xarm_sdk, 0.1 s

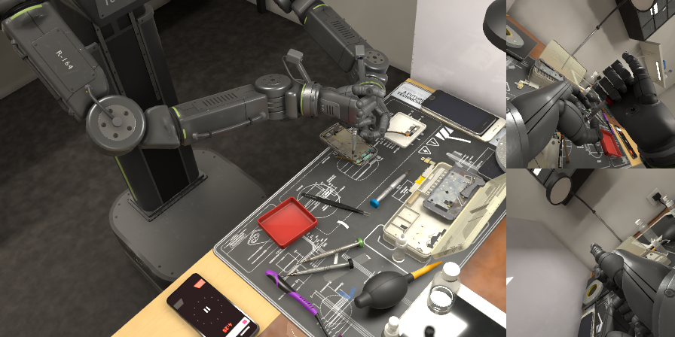R 555 180 161, 40 92 1, 91 -40 8, 0, tips 46 84 65, 19 39 48, 4 38 45, -11 35 39, -24 36 53. L 535 120 86, 1 -100 0, -100 -1 0, 12, tips 14 -22 91, 14 -56 92, 6 -36 62, -8 -33 55, -18 -33 50. Base. Camera 937 -415 763, -53 39 -75, 69 72 -11
right.set_servo_cartesian([555.2, 180.4, 161.3, 82.0, -85.4, 164.3])
right.set_gripper_position(0)
right.move_thumb(45.6, 84.4, 65.4)
right.move_index(18.8, 39.2, 47.5)
right.move_middle(4.2, 37.7, 45.1)
right.move_ring(-10.5, 35.3, 38.9)
right.move_little(-23.6, 36.2, 53.4)
left.set_servo_cartesian([534.8, 120.3, 85.9, -89.8, -89.8, -179.7])
left.set_gripper_position(127)
left.move_thumb(14.1, -21.7, 90.9)
left.move_index(14.3, -56.5, 92.0)
left.move_middle(5.6, -36.3, 62.4)
left.move_ring(-7.9, -33.4, 55.3)
left.move_little(-17.8, -32.6, 49.7)
base.move(0.0, 0.0, 0.0)

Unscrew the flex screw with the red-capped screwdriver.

right.set_servo_cartesian([555.3, 180.5, 161.2, 80.4, -85.4, 165.9])
right.move_index(18.9, 40.8, 46.6)
right.move_middle(4.2, 39.8, 44.7)
right.move_ring(-10.6, 36.5, 38.3)
right.move_little(-23.9, 37.1, 53.2)
left.set_servo_cartesian([534.7, 119.3, 86.0, -98.9, -89.8, -170.6])
left.set_gripper_position(126)
left.move_thumb(14.1, -21.9, 90.9)
left.move_middle(5.7, -36.3, 62.4)
left.move_ring(-7.9, -33.5, 54.9)
left.move_little(-17.7, -32.6, 49.8)
base.move(0.1, 0.0, 0.0)
